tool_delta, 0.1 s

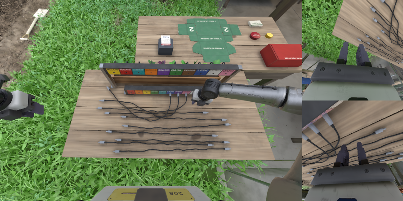R 279 623 233, 0 100 0, 96 1 -28, 25. L -450 405 114, 0 100 0, 94 0 34, 25. Base. Head 0 69. Camera 739, 0 93 36, 100 0 0

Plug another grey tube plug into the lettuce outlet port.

R496524489500500520500 L500500501500500500500 B500500500 E500500
